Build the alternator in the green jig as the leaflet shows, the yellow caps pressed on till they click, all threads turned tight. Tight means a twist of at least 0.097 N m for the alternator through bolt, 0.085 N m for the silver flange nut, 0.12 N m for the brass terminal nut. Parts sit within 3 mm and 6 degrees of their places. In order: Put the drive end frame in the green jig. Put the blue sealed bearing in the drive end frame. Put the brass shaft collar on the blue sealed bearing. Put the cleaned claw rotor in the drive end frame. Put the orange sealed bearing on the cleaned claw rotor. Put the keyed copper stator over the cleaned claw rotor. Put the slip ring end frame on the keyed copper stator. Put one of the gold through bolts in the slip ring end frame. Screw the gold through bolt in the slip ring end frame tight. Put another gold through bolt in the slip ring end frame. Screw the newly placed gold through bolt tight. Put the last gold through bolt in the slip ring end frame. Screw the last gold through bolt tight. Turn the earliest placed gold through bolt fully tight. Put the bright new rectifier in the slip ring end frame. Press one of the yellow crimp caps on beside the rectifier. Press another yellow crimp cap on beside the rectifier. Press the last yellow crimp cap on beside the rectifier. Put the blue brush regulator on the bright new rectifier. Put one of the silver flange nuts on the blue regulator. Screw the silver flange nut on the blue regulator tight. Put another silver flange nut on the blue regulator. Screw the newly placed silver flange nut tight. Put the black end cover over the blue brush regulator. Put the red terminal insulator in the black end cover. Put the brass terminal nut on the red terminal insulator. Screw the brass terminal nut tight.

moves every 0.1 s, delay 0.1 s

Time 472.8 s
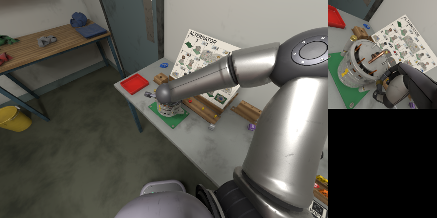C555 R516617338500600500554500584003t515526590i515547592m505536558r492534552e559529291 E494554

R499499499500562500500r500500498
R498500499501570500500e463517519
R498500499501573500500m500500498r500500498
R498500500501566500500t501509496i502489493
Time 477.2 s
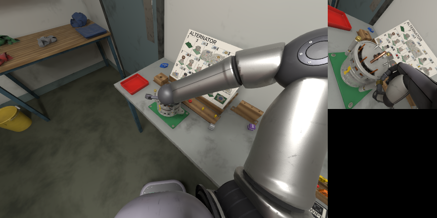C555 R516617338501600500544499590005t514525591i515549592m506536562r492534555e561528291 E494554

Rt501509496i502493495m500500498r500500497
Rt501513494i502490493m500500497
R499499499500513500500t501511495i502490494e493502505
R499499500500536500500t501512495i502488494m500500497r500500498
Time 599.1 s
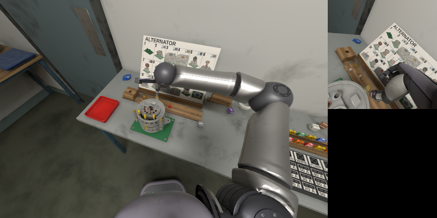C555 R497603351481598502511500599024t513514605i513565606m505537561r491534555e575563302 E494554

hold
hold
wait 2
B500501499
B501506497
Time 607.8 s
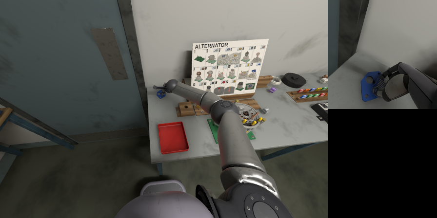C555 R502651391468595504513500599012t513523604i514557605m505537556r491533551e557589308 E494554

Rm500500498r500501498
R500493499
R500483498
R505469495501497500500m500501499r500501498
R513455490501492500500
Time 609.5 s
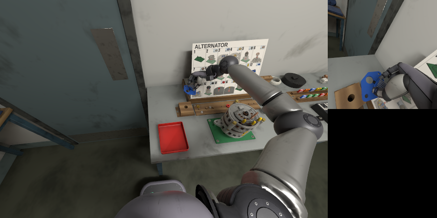C555 R543613365475595481439500579012t513523604i514557605m505538553r491536547e596576287 E494554

R557475462499466500500
R559482461499466500500
R560489461499466500500
R560494460499465500500
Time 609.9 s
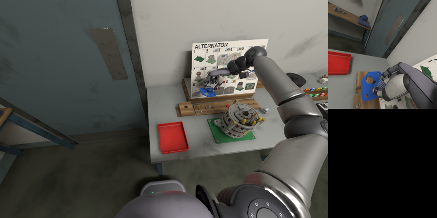C555 R562604353484595473414500552012t513523604i514557605m505538553r491536547e600574283 E494554

R560498460499465500500
R561499460499465500500
R555501463499468500500t504522493
R546504468499472500500
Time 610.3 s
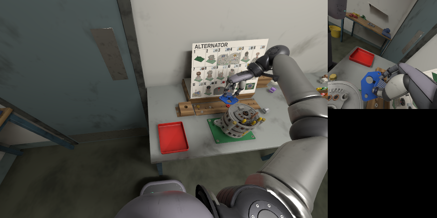C555 R582603340495595469401500516012t513523604i514557605m505538553r491536547e601573281 E494554

R534506476499479500500e500480496
R521505485e500480497
hold
hold
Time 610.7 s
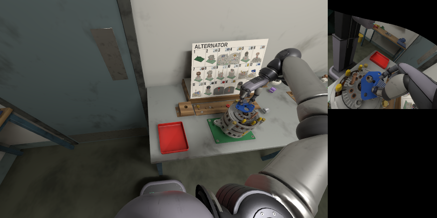C555 R595605332503595468401500490012t515523605i514557605m505538553r491536547e601569280 E494554

hold
R499499499500500499500
hold
hold
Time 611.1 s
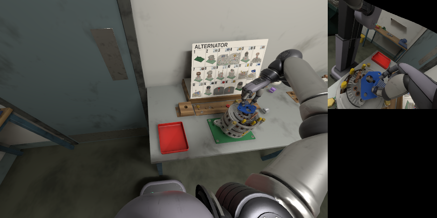C555 R596605331504595468401500489012t515523605i514557605m505538553r491536547e601568280 E494554

Rt501521492
R500501500500498501500
R500502501501496502500e496496505
R500504501501495502500
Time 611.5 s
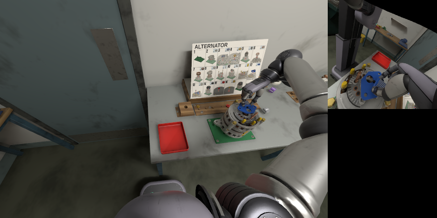C555 R596605331504595468401500488012t514523604i514557605m505538553r491536547e601568280 E494554

R499505501
R499505500
R499506499
R499506499
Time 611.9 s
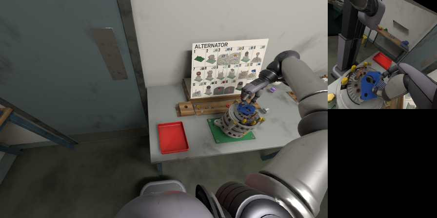C555 R596607332504595469401498484012t514523604i514557605m505538553r491536547e600566281 E494554

R499506499
R499505500
R499505500
R499505500
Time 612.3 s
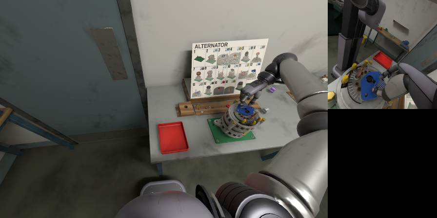C555 R597609332503595469401498484012t514523604i514557605m505538553r491536547e600567281 E494554

R499506499
hold
hold
hold
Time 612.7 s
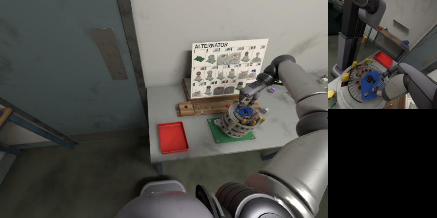C555 R597611332503595469401498484012t514523604i514557605m505538553r491536547e600568281 E494554

Rt500518495i502481494
Rt500508498i501492498
Rt500499500i500501500
Rt500498500i500502500
Rt500497500i500503500
Rt500497500i500503500
Rt500497500
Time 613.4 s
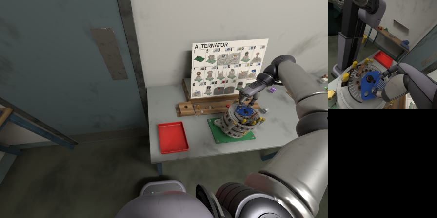C555 R597611332504595469401498484016t514520604i513560606m505538553r491536547e600568281 E494554

Rt500497500i500501500
hold
R499494499
R499487499t500498500
R499481499m500500502r500499502
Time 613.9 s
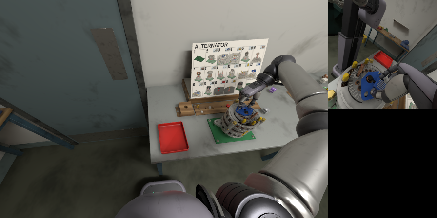C555 R597610332504595469401499484020t514518604i513562606m505538553r491536547e600568281 E494554

R499479499t499499500m500500505r500499504
R499483500t499500500m500498506r500499504
Rm500499506r500499505
Ri499500500m500500505r500499504
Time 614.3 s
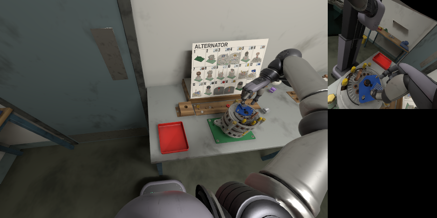C555 R597605332504595469401498484020t513517604i513562606m505536558r491535551e600566281 E494554

Rr500499504
hold
Rm500500501
hold
hold
R498500499
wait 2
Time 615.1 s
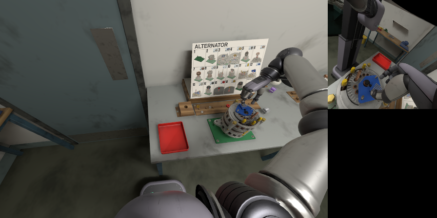C555 R597604332504595469401498484020t513517604i512562606m505537562r491534555e600565281 E494554

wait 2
Rt499498501i500502501
Rt499491502i500510501
Rt499481501i500520500
Rt500477499i500523498
Rt500481497i500517497
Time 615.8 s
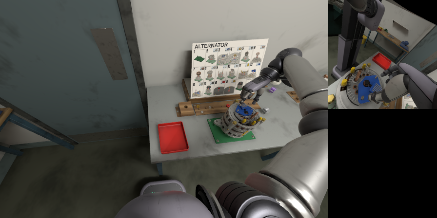C555 R596604332504595469401498484040t512504606i512577607m505537562r491534555e600565281 E494554

hold
hold
hold
hold
R493499503502513500500t500505501i500498501
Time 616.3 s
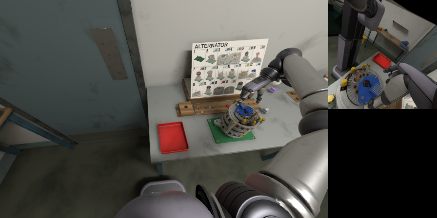C555 R596604332504595469401498484060t512490603i512589604m505537562r491534555e600565281 E494554

R487499507503525499500t500510499i500491500
R483500509505535498500t500514494i500489496
R481501509505538498500t500514488i500487491
R480502509505539498500t501511488i501488487
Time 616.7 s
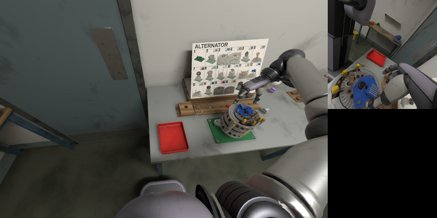C555 R594604334499596471400500505046t512499603i512580604m505537562r491534555e603566276 E494554

R480504510505539498500t501511492i501490491
R479506511505539498500t501511496i501490495
R479508511505539497500t501509499i501491499
R479511510505540497500t501504499i501495499
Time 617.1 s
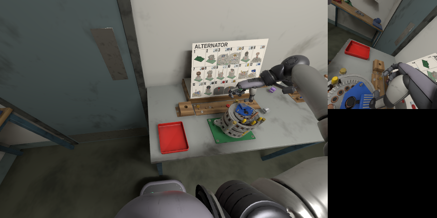C555 R587606338491597479411502546025t513514591i513566592m505537562r491534555e609569265 E494554

R479514510504540496500t500501500i500495500
R479518510504540496500t500505500i500495500
R479522511503539496500t499498499i500497499
R479527512503539496500t500500499i500498500
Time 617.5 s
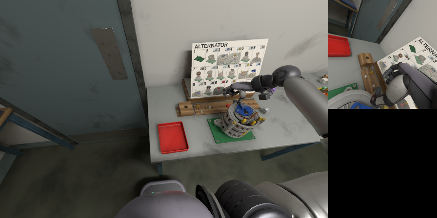C555 R581611341488599488440502580016t514519591i514559592m505537562r491534555e612573257 E494554

R478532511502539495500t501502500
R478534511501539495500
R478536511501539495500
R479536512501539495500t500503499i501495498m500500499r500500499
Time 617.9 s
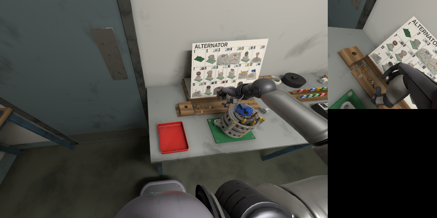C555 R574621345490599494479503598013t514521590i514557592m505537562r491534555e612575256 E494554

R479536512501540494500t500501500i500499500m499500500r500500501
R479536512501540494500m499500500
R479536513502539494500m500500501r500500501
R480536512502536495500i500501500
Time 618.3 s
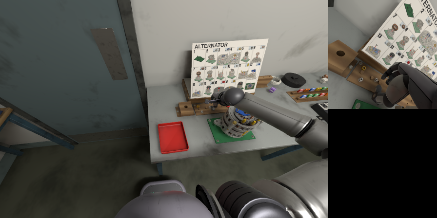C555 R568633349495600498523504597010t514523590i515555591m505537562r491534556e608571267 E494554

R483534510502530496500
R488524506501520497500
R494513502501511499500
hold
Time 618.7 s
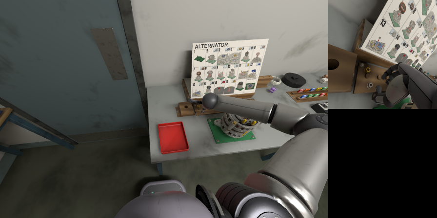C555 R563644352500600500555500584011t514523591i515556591m505537563r491534556e600570282 E494554

hold
hold
hold
R500510500499500499500
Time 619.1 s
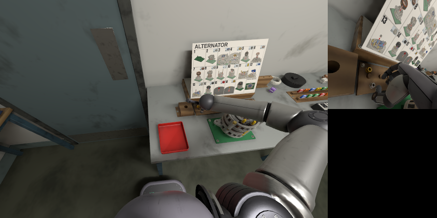C555 R562645352500600501558500581011t514523591i515556591m505537563r491534556e598570284 E494554

R501520500
R501526500
R500524500
R499515500
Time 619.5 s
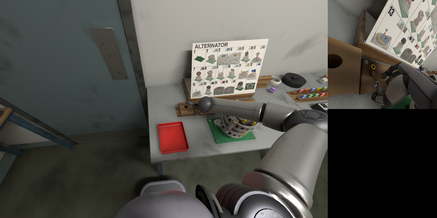C555 R563651352501600500558500581011t514523591i515556591m505537563r491534556e597571286 E494554

hold
hold
Rt500504500i500496500
Rt500505500i500495500
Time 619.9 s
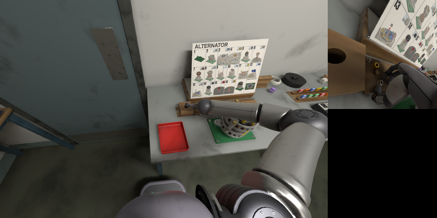C555 R563654352501600500558500581011t514523591i515556591m505537563r491534556e596572287 E494554

hold
Ri500495500
Ri500495500
Rt500497499i500499499
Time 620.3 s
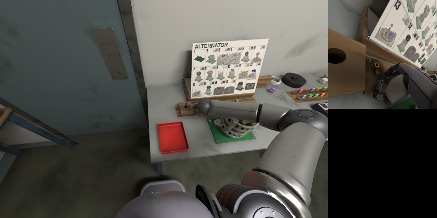C555 R563654352501600500558500581004t514527591i515551592m505537563r491534556e596572287 E494554

Rt500500498i500498498m500500499r500500499
Rt501504497i501497497m500500497r500500497
Ri501496498
Rt501505499i501495499m500500497
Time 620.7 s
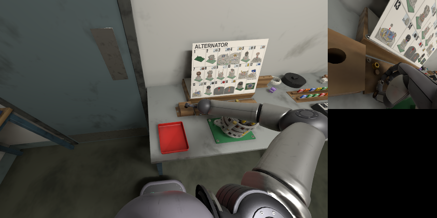C555 R563654352501600500558500581004t514527589i515549590m505537561r491534554e596572287 E494554

Rm500500497r500500498
Ri501495498r500500498
Rt501506498i501494497m500500497r500500498
Rr500500498
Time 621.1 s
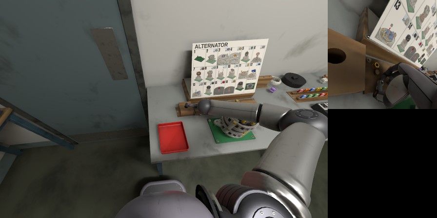C555 R563654352501600500558500581003t515527590i516549591m505537558r491534552e596572287 E494554

Rm500500497r500500498
R500493498500498500500i501493497r500501498e505501494
R502482496500493500500
R507468493500485500500m500501498r500501498
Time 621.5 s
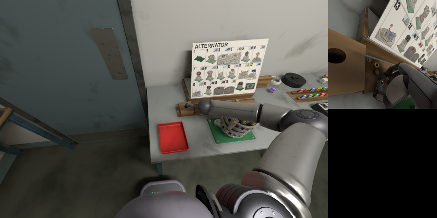C555 R563653352501600500557500582003t515527590i516549592m505537555r491534549e596572287 E494554

R512455488500474500500
R516448484500465500500
R518445481500460500500
R518444481500458500500t500507497r500501499
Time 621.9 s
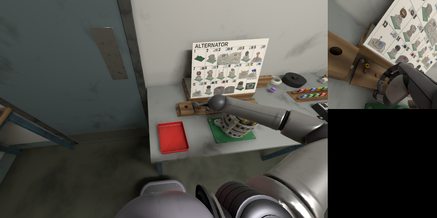C555 R567639349500600499532501595004t515527590i516548592m505538553r491535548e605570275 E494554

R518444481500457500500
R518444482500457500500
R518444482500457500500e508513465
R519450482500457500500e504508477
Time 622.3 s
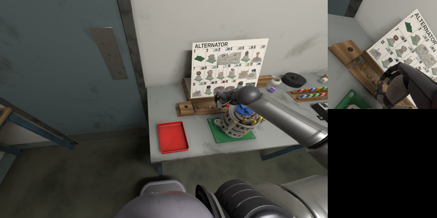C555 R573621343500600499486501599004t514527590i516549592m505538553r491536547e612575256 E494554

R518459481500456500500
R518471481500456500500
R518481481500456500500
R518489482500457500500
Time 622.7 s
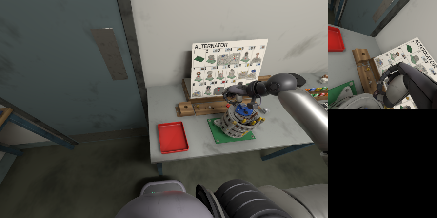C555 R579609337500600500442500581004t514527590i516549592m505538553r491536547e613578249 E494554

R518494482500457500500
R517500482500459500500t501505498i500494497
R516505483500461500500i500495497
R512507487500469500500t501503499i500497498r500500501
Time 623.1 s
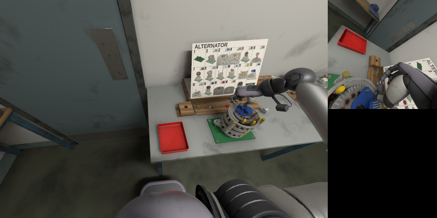C555 R586608331500600500411500546004t514527590i515549592m505538553r491536547e613577250 E494554

R507505492m500500502
Rr500499502
hold
hold
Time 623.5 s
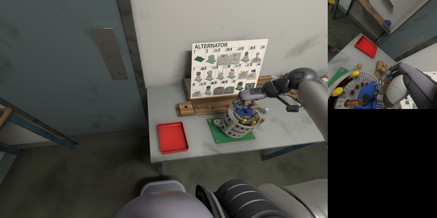C555 R588609329500600500404500526004t515527590i515549592m505538554r491536548e612576252 E494554

Rm500499501r500500501
Ri501496498
hold
R499500500
R499502499m500501499r500500499
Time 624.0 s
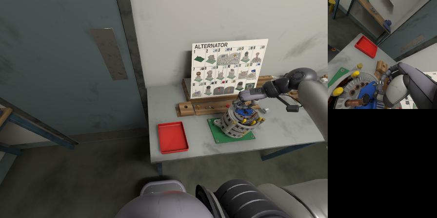C555 R588609329500600500404500526003t515527590i516549592m505537556r491535549e612576253 E494554

R498504499t501504499
R498505499
R499506499i501495498m500500499
R499506500
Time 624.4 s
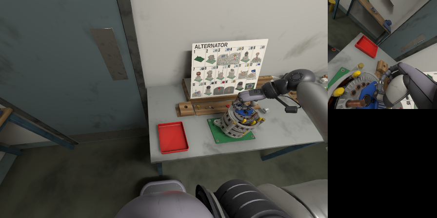C555 R588611328500600500404500526004t515527590i516549592m505538555r491535549e612576252 E494554

R499506500r500501499
R499505500t500505498i500495497m500500499
R499505500
R499505500r500500499
